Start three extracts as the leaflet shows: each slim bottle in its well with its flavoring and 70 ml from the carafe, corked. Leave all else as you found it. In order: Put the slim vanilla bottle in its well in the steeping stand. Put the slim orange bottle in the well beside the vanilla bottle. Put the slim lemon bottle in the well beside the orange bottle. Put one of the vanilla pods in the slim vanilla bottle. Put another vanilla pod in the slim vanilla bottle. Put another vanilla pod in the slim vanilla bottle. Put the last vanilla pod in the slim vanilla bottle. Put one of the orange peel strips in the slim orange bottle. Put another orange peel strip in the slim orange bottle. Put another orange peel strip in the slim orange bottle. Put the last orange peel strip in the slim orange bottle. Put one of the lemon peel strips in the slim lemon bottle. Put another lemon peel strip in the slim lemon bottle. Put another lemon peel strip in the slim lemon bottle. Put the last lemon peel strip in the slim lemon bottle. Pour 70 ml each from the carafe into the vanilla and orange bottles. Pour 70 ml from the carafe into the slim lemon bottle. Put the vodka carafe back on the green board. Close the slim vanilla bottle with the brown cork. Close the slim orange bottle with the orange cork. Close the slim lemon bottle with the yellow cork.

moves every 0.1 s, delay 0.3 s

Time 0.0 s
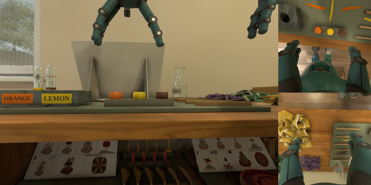C499 R592460323500600501401500487126t500425646i512574647m488574647e615422254 L493466316500600500599500513126t500575645i512426647m488426647e424427294 E493499

hold
R500499500 L500498500
R500495499e498493498 L500495499e501500502
R500489499e496485496 L500490499e501498503
R500485499e496480496 L500485500e502493502
R500482500e496477496 L501481500e502488501
R500478500e495474496 L501478499501500500500e503484499
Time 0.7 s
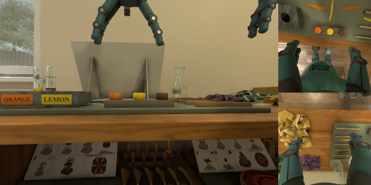C500 R591458320500600501401500488126t500425646i512574647m488574647e613419251 L492464314500600500599500513126t500575645i512426647m488426647e424427293 E493499

R500474500e493473496 L500475499e503483499
R500474500501500500500e494474497 L500474500e504483498
R500477500e496476497 L500477501e503482498
R500479500e497477498 L500480500e502482498
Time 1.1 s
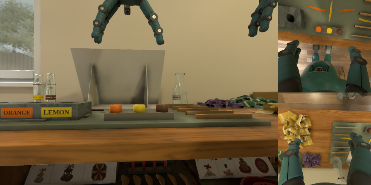C499 R591456322500600501401500488126t500425646i512574647m488574647e610416252 L492461316500600501599500513126t500575645i512426647m488426647e424428295 E493499

R500478500e496476498 L500478500e502482498
R500477500e495476498 L500476500e503481498
R500479500e496477498 L500479500e502481498
R500479500e497478498 L500480500e502481497
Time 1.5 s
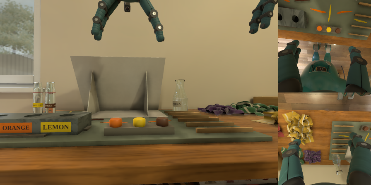C499 R591456321500600502401500488126t500425646i512574647m488574647e608415250 L492461315500600501599500513126t500575645i512426647m488426647e426430294 E493499

R500479500e497478498 L500479500e502481497
R500480499e497478498 L500480500e501481497
R500479499e497477497 L500479499501500500500e502480497
R500479499e497476497 L500479499e502480496
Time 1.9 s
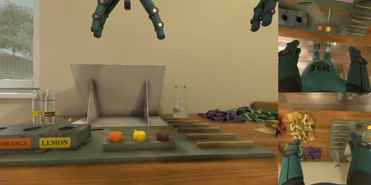C499 R591458317500600502401500488126t500425646i512574647m488574647e607417245 L492464311500600501599500514126t500575645i512426647m488426647e427434287 E493499

R500478500e496475497 L500478499e502478496
R500478500e496474497 L500478500e502478495
R500478500501500501500e496474496 L500478500e502477494
R500478499e496474496 L500478500e502477494
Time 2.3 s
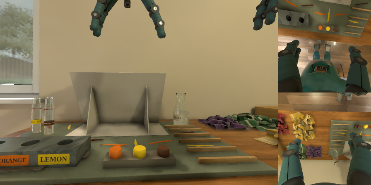C500 R595454320500600502401500488126t500425646i512574647m488574647e610412247 L496460314500600501599500513126t500575645i512426647m488426647e432430289 E493499

R500480499e496474497 L500480499e502478493
R500478499e494472497 L500478499501500500500e503477492
R500478500e493472497 L500478500e503477491
R499479500e495474498 L500479500e504477490
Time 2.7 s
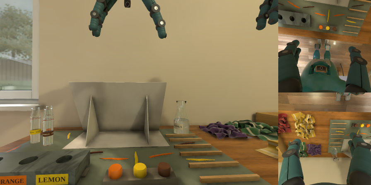C499 R594454320499600503401499486126t500425646i512574647m488574647e608410246 L496460313500600501599500515126t500575645i512426647m488426647e432430285 E493499

R500480500e497477499 L500480500e505477488
R500484501500500500500e499481500 L500484501e506480488
R500489502e499484501 L500489502499500500500e506483487
R500494502499500500500e499489502 L499494502e506488489
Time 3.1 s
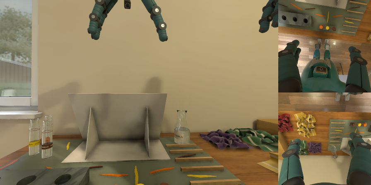C499 R592455314499600503401500488126t500425646i512574647m488574647e602409240 L493461308500600502599500513126t500575645i512426647m488426647e431430277 E493499

R500499503e499496504 L499500503499500500500
R500503503499500500500e499501504 L499504503499500500500
Re501503502
hold
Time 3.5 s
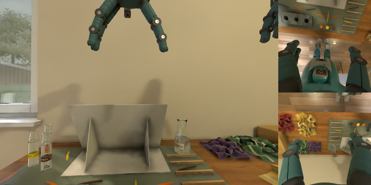C500 R591471319500600501401500487126t500425646i512574647m488574647e600424244 L492477312500600500599500514126t500575645i512426647m488426647e432445274 E493499

hold
hold
R501503500501500501500t500508500i500492500m500492500
R503508502502499503500t500512500i500488500m500488500e514508498
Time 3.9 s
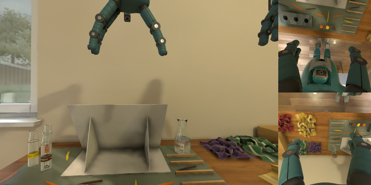C500 R593469319500600501401500490126t500425646i512574647m488574647e601421245 L494475315500600500599500511126t500575645i512426647m488426647e433442280 E493499

R506516503504497506500t500511500i500489500m500489500e528518496
R510524504507495509500t500508499i500490499m500490499e536524493
R512531505509496511500t500507500i500489500m500489500e539529489
R512535506511496513500t500506500i500489500m500489500
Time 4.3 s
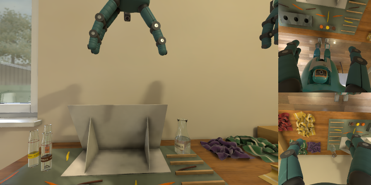C500 R592476320495600504401495485109t500436646i512562647m488562647e607428244 L492478312500600500599500514126t500575645i512426647m488426647e432445275 E493499

R512535505513497513500t500506500i500488500m500488500
R512531504514499512500t500507500i500489500m500489500
R511529503514501510500t500508500i500489500m500489500
R510526504515502509500t500508500i500490500m500490500
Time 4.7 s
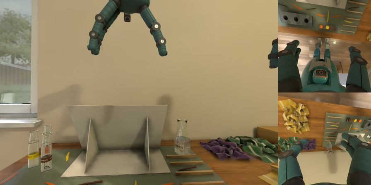C500 R597489319477596518404481477088t500444646i512549647m488549647e624441235 L492476309500600500599500514126t500575645i512426647m488426647e432443272 E493499

R510525505515504508500t500509500i500495500m500495500
R512525504515506507500t500509500i500496500m500496500
R513525503515507505500t500509500 L500499500
R513525502515509503500t500501500i500496500m500496500
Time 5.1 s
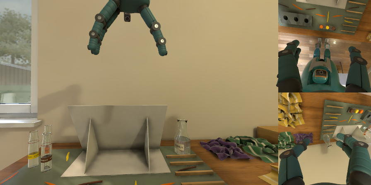C500 R601501322464585539407473475067t500454646i512538647m488538647e639472229 L492476309500600500599500514126t500575645i512426647m488426647e432443272 E493499

R513527501514511501500t500509498i500490498m500490498e500547475
R512529500513512498500t500503499i500498499m500498499e498541473
R509533498510512495500t500502500i500503500m500503500e497530474
R505536496507512492500i500505501m500505501e497518479
